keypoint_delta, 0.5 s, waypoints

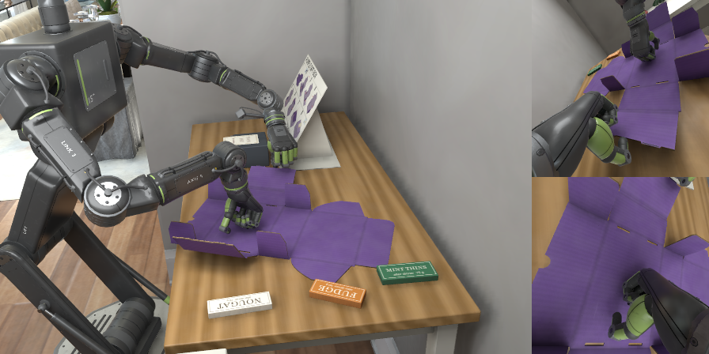R -124 703 1075, -28 88 -38, 55 47 69, 8, tips 16 18 107, 20 42 63, 6 39 68, -10 40 66, -21 39 60. L -4 662 1342, -3 98 -18, -30 16 94, 12, tips 13 -16 108, 21 -42 63, 6 -43 74, -10 -40 66, -22 -39 60. Base. Camera 701, -3 45 89, 100 6 0

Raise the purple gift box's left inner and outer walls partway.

R499515499489492493493499499t500500500i500500500m500505506r500500500l501500499 L499486494494497479492495488t503498499i500500501m500500500r500500500l500500500 B500500499
